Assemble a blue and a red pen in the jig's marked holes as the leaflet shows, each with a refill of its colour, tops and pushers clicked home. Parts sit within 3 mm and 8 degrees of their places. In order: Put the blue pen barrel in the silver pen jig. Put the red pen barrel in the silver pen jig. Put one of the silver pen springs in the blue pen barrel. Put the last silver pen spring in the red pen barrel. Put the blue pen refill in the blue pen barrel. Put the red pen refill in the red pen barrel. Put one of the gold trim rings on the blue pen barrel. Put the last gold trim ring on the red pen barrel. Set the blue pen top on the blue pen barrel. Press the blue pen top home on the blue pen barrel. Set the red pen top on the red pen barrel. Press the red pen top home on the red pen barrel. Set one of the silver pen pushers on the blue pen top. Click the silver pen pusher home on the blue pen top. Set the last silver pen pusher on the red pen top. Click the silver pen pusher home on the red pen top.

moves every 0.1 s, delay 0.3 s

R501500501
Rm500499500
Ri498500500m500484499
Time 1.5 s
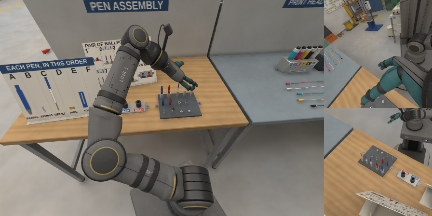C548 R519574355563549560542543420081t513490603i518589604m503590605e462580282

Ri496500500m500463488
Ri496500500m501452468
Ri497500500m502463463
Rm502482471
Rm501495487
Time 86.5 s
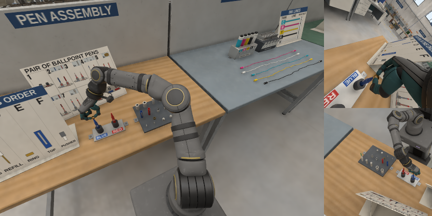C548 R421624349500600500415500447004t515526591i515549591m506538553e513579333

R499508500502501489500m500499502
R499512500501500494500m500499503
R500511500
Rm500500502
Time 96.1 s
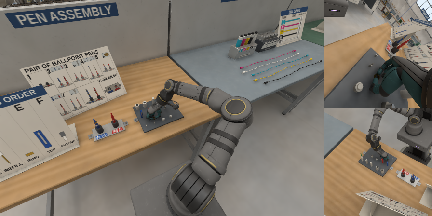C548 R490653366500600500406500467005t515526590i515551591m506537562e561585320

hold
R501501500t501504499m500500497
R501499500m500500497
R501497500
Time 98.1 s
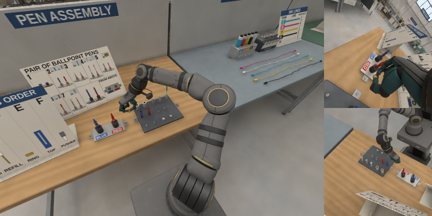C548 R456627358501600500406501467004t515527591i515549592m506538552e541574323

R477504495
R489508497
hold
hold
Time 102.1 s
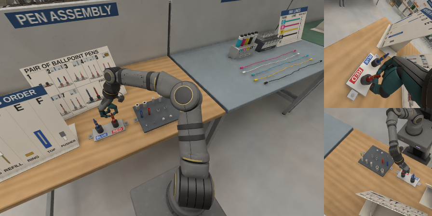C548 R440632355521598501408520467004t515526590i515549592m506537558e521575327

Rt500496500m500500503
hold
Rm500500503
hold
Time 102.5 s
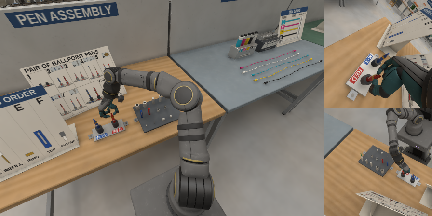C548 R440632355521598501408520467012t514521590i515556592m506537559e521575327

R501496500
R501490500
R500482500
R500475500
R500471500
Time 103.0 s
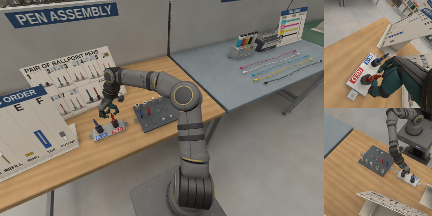C548 R440632355521598501408520467014t515521590i514558592m506536562e521574327

R500470500
R501476500
R500485500
hold
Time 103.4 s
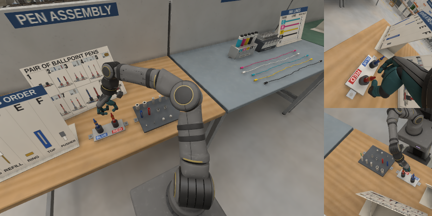C548 R440625355521598501408520468014t515521590i514558592m506537562e520573325

hold
hold
hold
Rt500498503i499503504
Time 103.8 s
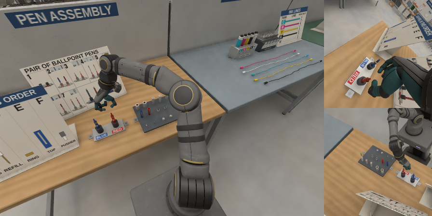C548 R440619355521598501408520467014t515521590i514558592m506537562e519571324

Rt500490511i498513512
Rt500479514i498524513
Rt501472510i500524508
Rt499478503i501518500
Rt498488499
Rt498495499
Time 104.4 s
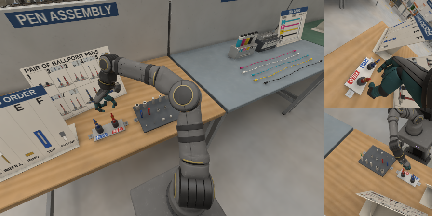C548 R440619355521598501408520467029t515512600i512571603m506537562e519571324

Ri500502500
hold
hold
hold
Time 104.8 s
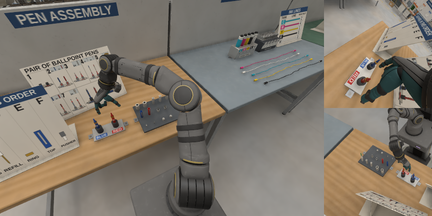C548 R440619355521598501408520467059t513491604i513588604m506537562e519571324

R503497501501500501500t500502501i500497501
R505495502502499502500t500508501i500492501
R511494504504499505500t500511501i500489501
R516495506505498507500t500512501i500487501
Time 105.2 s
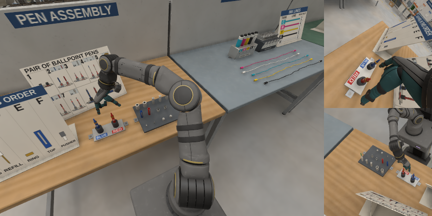C548 R440619355521598501408520468060t513490603i513589604m506537562e519571324

R522498508506498508500i500487500
R526501508507497509500t500506499i500487500
R528504509508497510500t500503498i500488500e539498492
R528506510508497511500t500506499i500488500
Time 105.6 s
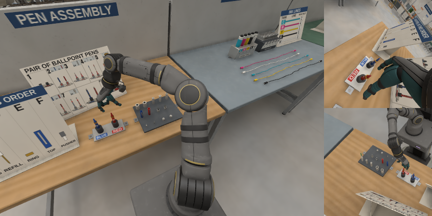C548 R444617357515599507407516467040t513503606i513574605m506537562e526569322

R528508510508497511500t500510500i500495500
R528510510508497511500t500511500i500495500
R528511510508497511500t500511500i500497500
R527511510508497510500t499500500i500496500
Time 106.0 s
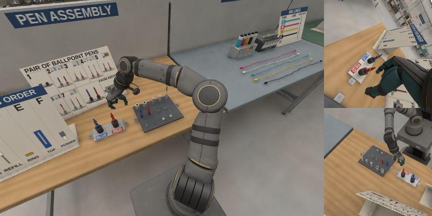C548 R453619360502599516407508465027t513509605i513560605m506537562e539569319

R527512509508497510500t500500499i500496499m500500499
R526513509508497510500t500503500i500499500m499500500
R526515509508498511500t500504500i500498500
R525516509508498511500m500500499
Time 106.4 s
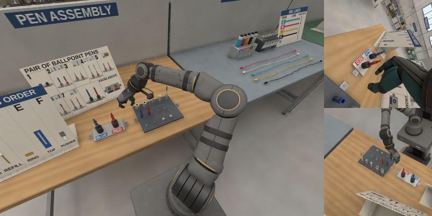C548 R460622363491597525407501462018t513516605i513557605m506537562e548571317

R524518508508498510500t500503500i500501500m500500501
R521519507508497509500
R516520506m500500501
R511520504503499503500
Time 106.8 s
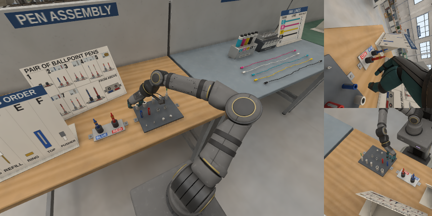C548 R469628367477591534409493459014t513519605i513556605m505536561e562579314

R506520502
R503519501
R501517501
R500514500
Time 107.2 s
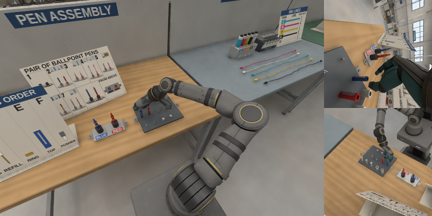C548 R473634368472588538410490457013t513521605i513557605m505536562e567584313

hold
R500504500
hold
hold
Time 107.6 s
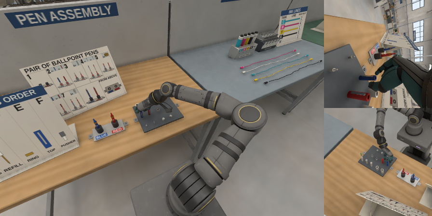C548 R474639368472588538410490457013t513521605i513557605m505536562e568586314

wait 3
Rt500505500i500496500
hold
Ri500496500
Rt500501500i500499500
Rt500503499i500497499m500500499
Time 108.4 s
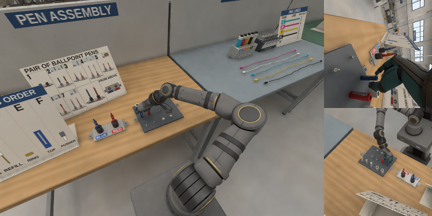C548 R474640368472588538410490457013t513522605i513557605m505536562e568587314

Rt500502500i500498500m500501500
Rt500502499i500498499m500500499
Ri500498500m500500499
Rt500502500m500500498
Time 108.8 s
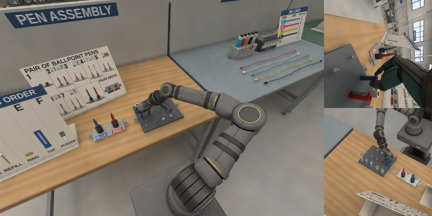C548 R474640368472588538410490457006t513526604i513552605m505536562e568587314

Rm500500498
R500498500m500500498
R500496500i500498499
R499489500t499503499i500497499m500500499
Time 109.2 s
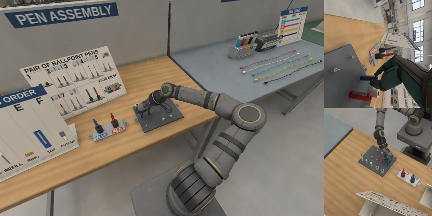C548 R474640368472588538410490457004t513527604i513551605m505537560e568587314

R498481500
R492470497t500503499
R481461492
R469456487
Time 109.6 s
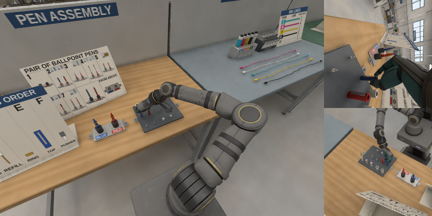C548 R474637368472588538410490457003t513528604i513551605m505537559e568585313

R459456482
R451460479
R447465476
R444470475
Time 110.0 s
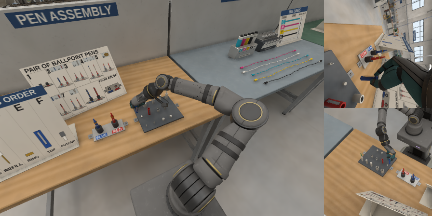C548 R465624365472588538410490457003t513528604i513551605m505537559e562578313

R443474474
R441478473
R440482473500500501500
R444488474
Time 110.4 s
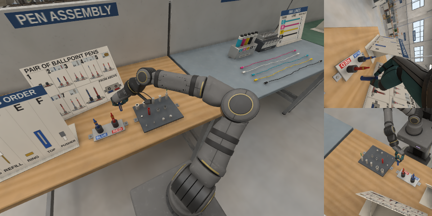C548 R447613357473588538410490457003t513528604i513551605m505537559e551569314

R451496478
R464504483
R478511490
R490513495
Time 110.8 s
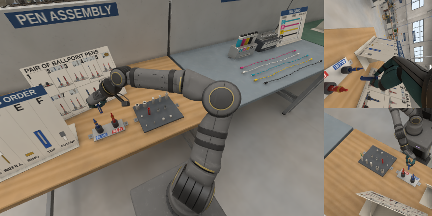C548 R429609348472588538410490457003t513528604i513551605m505537559e536563315

hold
hold
hold
hold
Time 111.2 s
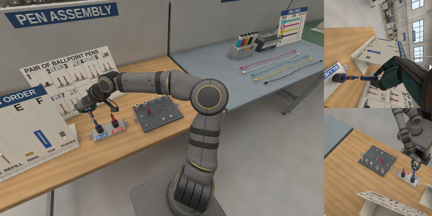C548 R423612346472588538410490458003t513528604i513551605m505537559e532563315

R500500501
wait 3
R502503499502500500500
R502507498503500500500
R502512498503500500500
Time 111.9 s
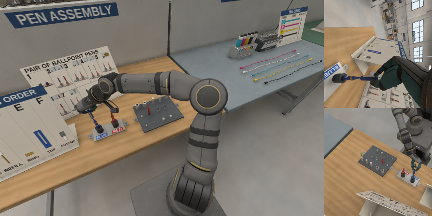C548 R423612346472588538410490457003t513528604i513551605m505537559e532563315

R501514499
R500511501
hold
R500502500
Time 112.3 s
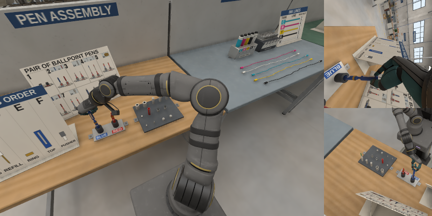C548 R423615345472587541410491457003t513528604i513551605m505537559e532562315

hold
hold
hold
hold
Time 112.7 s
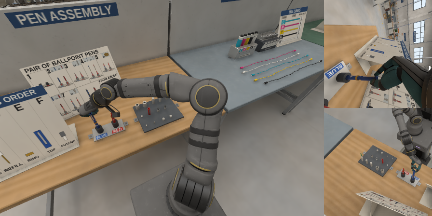C548 R423617345472587541410491457003t513528604i513551605m505537559e532563315

R500502501
R500504501
R500507501
R500507501
R501506500
hold
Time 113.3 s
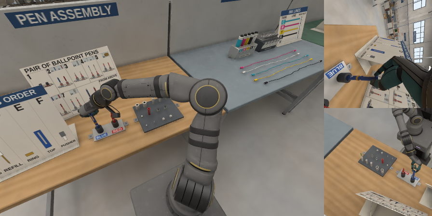C548 R423618345472587541410491457003t513528604i513551605m505537559e531563315

hold
hold
Rt501502500i500499500
Rt500501500
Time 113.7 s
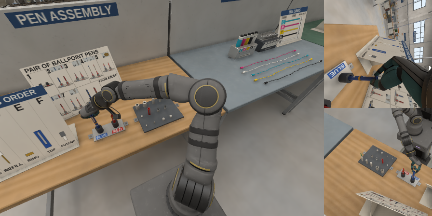C548 R423620345472587541410491457003t513528604i513551605m505537559e531563316

Rt500499500i500501500
Rt500498500i500501500
Rt500498500i500502500
Rt500497500i500503500
R500499501i500502500m500500501
Rt500497500i500502500m500500502
Ri500502500
R500495500m500500502
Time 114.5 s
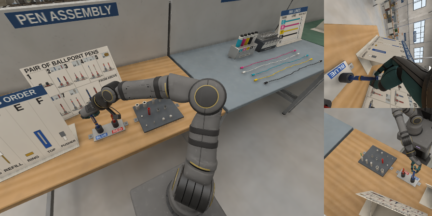C548 R423620345472587541410491457008t513525604i513554605m505537559e531563316

R500490500
R500486501m500500501
R501486501m500500501
R501490501
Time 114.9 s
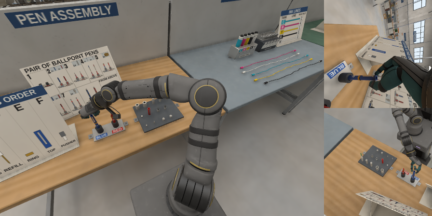C548 R423619345472587541410491457010t513523604i513555605m505537561e531563315

hold
hold
R500499501
hold
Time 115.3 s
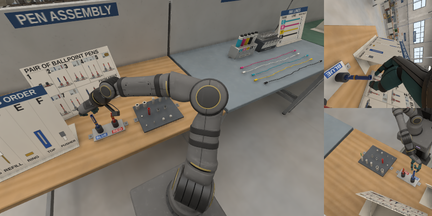C548 R423615345472587541410491457010t513523604i513555605m505537562e532562315

hold
Rt500505500i500497500
hold
Ri500496500
Rt500504500i500496500
Rt500504500i500496500
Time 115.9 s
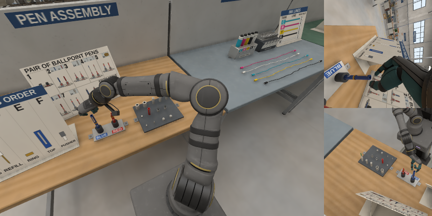C548 R423615345472587541410491457007t513526604i513554605m505537562e532562315

Rt500504500i500496500
Rt500504500i500496500
Rt500504500i501496500
Rt500504500i501496500
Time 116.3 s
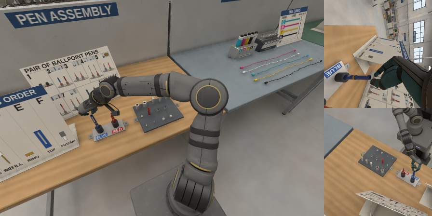C548 R423615345472587541410491457001t513530604i513550605m505537562e532562315

Rt500504500i501496500
Ri500496500
Rt500504499i500496499m500500499
Rt500505498i500495498m500500497
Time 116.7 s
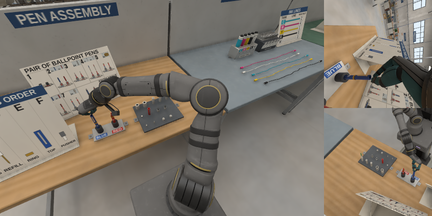C548 R423615345472587541410491457000t513534605i514546605m505537562e532562315

Rt500506498i501495498
Rm500500497
Rm500500498
R500500500m500500498
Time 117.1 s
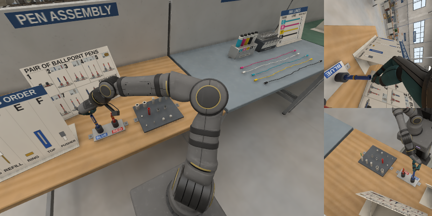C548 R423615345472587541410491457000t513535604i514544605m505537560e532562315

R500504499
R501508499t501504499
R501510499
R501510500i501496499
hold
R500506501
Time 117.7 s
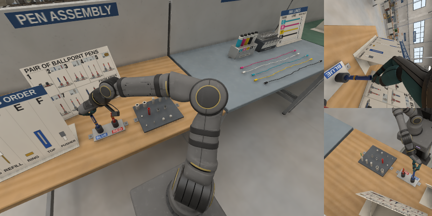C548 R423616345472587541410491457000t513535605i514544605m505537558e532563315

R500502501t501505499i500495499
R500499501
R500495501
R501493501t502504499
